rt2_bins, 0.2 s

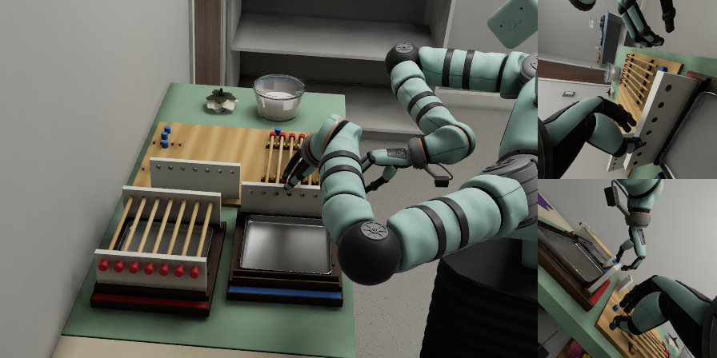R 378 68 80, 46 19 -87, 80 34 50, 15, tips 13 26 105, 17 53 105, 4 53 106. L 499 180 118, 48 17 -86, -37 93 -2, 17, tips 13 -25 104, 21 -54 105, 7 -54 105. Base. Camera 76 1297 890, 32 -78 -54, -91 -41 4

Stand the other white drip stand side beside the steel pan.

0 128 128 128 128 128 128 209 128 128 128 128 128 128 128 128 128 152 127 140 126 136 128 192 128 128 128 127 128 128 128 128 128 128 128 128
